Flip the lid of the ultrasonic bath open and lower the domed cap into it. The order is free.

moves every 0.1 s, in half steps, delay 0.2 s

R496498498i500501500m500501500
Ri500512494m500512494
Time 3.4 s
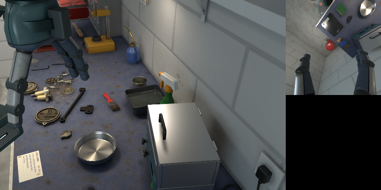C534 R466551327500600500542500591106t500437622i510562623m490562623e413515332

Ri500520488m500520488
Ri500520488m500520488
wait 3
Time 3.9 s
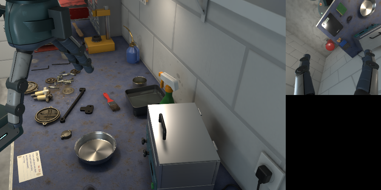C534 R467551327500600500542500591106t500436622i510578615m490578615e413515332

hold
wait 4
R492498498
R490498497
hold
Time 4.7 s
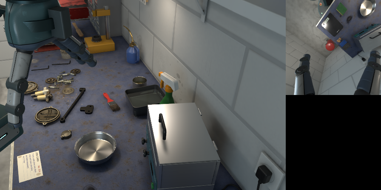C534 R466551327500600500542500591106t500436622i510584610m490584610e413515332

hold
hold
R500512509501506498500
R503528524504512497500
R508546542506520496500
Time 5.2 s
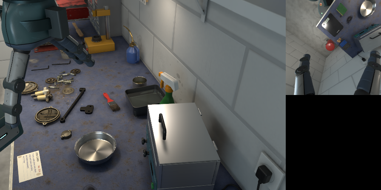C534 R466552327500600500543500590106t500436622i510584610m490584610e412515333

R512560556506528496500
R516572566507534495500
R518578572508536493500
R517582573509536491500
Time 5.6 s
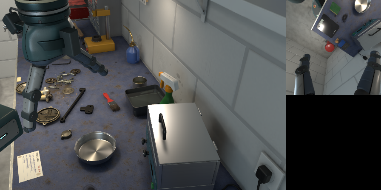C534 R469563337502600504558496582106t500436622i510584610m490584610e410515336

R517582573509536491500
R517582573507538490500
R519582574507536490500
R518584576508534488500
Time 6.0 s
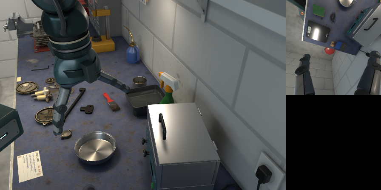C534 R474581354509599508577488562106t500436622i510584610m490584610e412515341

R516586575508532488500
R513588576509530487500
R513590576509528487500
R513592576510524485500
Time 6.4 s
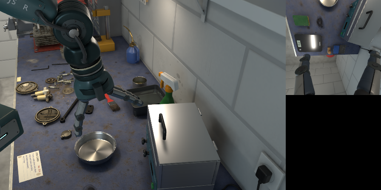C534 R478600371519598509589479540106t500436622i510584610m490584610e421516351

R510590572508520484500
R505570556507514486500
R502548541507510490500
R500538531506506492500
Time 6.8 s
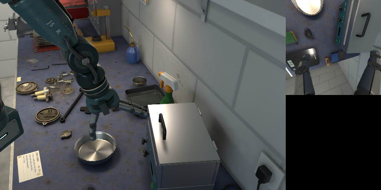C534 R481620387530595511592468523106t500436622i510584610m490584610e434519369

R500536527505506491500
R500538527505506491500
R502552537505506489500
R503564547506508488500
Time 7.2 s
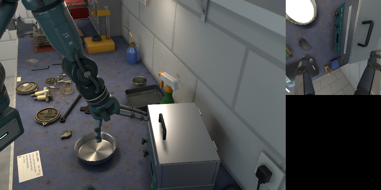C534 R482629394537592513591462516106t500436622i510584610m490584610e439525382

R503558539505508489500
R500540527505504491500
R499518511
R497504501
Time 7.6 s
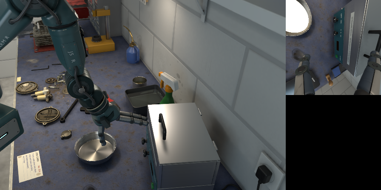C534 R483642404544589515588454510106t500436622i510584610m490584610e445536391

hold
hold
hold
hold
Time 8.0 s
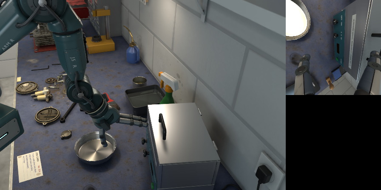C534 R483643404545588515588453510106t500436622i510584610m490584610e446537392

R501498498
hold
hold
R499500497
hold
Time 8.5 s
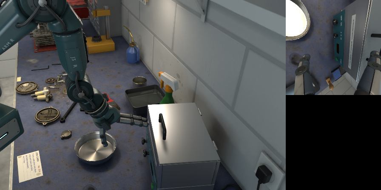C534 R483643405545588515588453510106t500436622i510584610m490584610e446537392

hold
R513508500
R530518502
R542522501
R546520503
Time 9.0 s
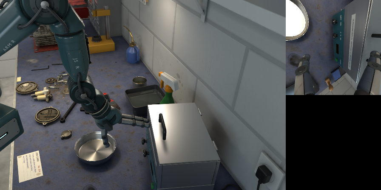C534 R486645405545588515588453510106t500436622i510584610m490584610e448539392

R544512502
R538504501
R525490499
R515476501501500503500
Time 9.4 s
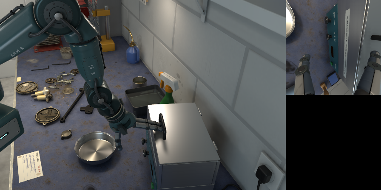C534 R495648406545588515588453510106t500436622i510584610m490584610e452543391

R511460501500500504500
R512448499498502504500i500502498m500501499
R518438500497502505500i500504497m500502498
R521434502498500508500i500505495m500503497
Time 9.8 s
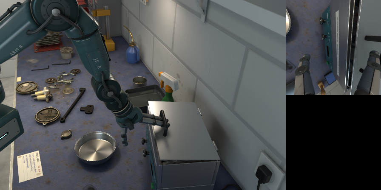C534 R499643406543589515589455510106t500436622i510583611m490584611e452541390

R521442499498500508500i500506494m500504496
R517456497i500506494m500504496
R507474499499500502500i500506495
R498492499i500502499m500501500
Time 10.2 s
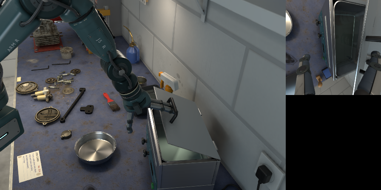C534 R504630407538592513591460510106t500436622i510586608m490586608e448532386

Ri500497503m500498502
Ri500494505m500497503
R498498499i500492507
Ri500498502m500498502
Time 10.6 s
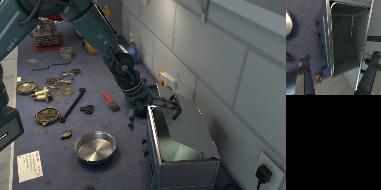C534 R504629407538592513592461510106t500436622i510585609m490586609e448532386

Ri500501499m500498502
R504494497502500496500t500506500i500475511m500476513
R521478497504500488500t500512500i500468511m500467512
R535466497507498481500i500471509
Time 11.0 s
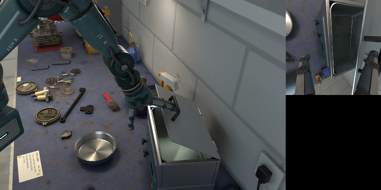C534 R505628407539591513591460510106t500437622i510580614m490579614e448532386

R542466501507496477500t500509500i500484502m500484502
R545472500507496477500i500488500m500489500
R544474502506498479500t500504500i500488500m500489500
R544474502505498480500i500488500m500489500
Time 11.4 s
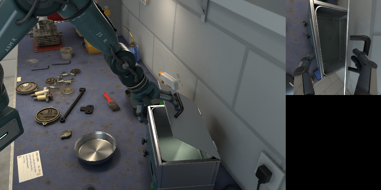C534 R514622408552583518584446509084t500450623i510549623m490548624e448531384

R546472503505498485500t500504499i500488500m500489499
R547470501504498488500t500505499i500488500m500489499
R545470500503498490500t500508500i500488500m500488500
R544472502502500492500t500510500i500488500m500488500
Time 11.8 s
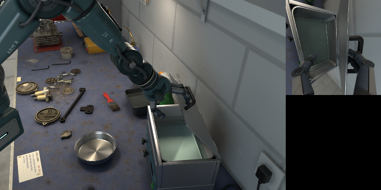C534 R523616409561577522577437508068t500453622i510537623m490534623e449532382

R544474502t500511500i500489500m500495500
R543476504501500498500t500511500i500495500m500496500
R544478502t500510500i500496500
R542480501t500512500i500498500e525522486
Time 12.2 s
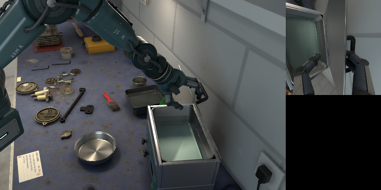C534 R533611409564574522574433508044t500464622i510524623m490522623e453534381

R539480502t500501499i500497499m500499500
R538480501t500505499i500494499m500496500
R537480503t500509498i500491498m500493499
R534480504t500514496i500490497m500491497
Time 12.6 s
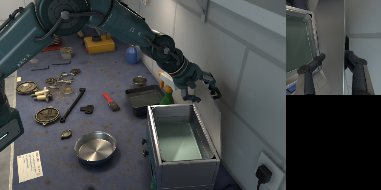C534 R543607410564574522574433507033t500473622i510521623m490519623e458538378

R528480503t500511497m500494498
R524482501501498498500t500499502i500506502m500507502
R521482499t500494504
R516484499502500496500t500492503
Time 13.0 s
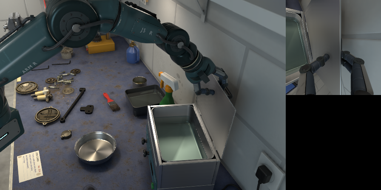C534 R551603411564574523574433508014t500484620i510512621m490512621e463545377

R511488501t500496501
R506490501t500499500i500502500
R501494498499500497500t500501500
hold
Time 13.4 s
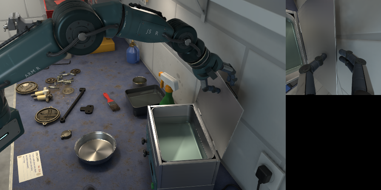C534 R555600412565573524573432507029t500477623i510520623m490520624e465548377

hold
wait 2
R494498499
R492498498
hold
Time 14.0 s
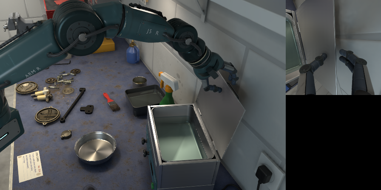C534 R555600412565572523573432508028t500478623i510521623m490520624e465548378

hold
R481486497i500501500m500501500
R468476497t500491500i500509500m500510500
R458480499498502504500t500483500i500518500m500518500
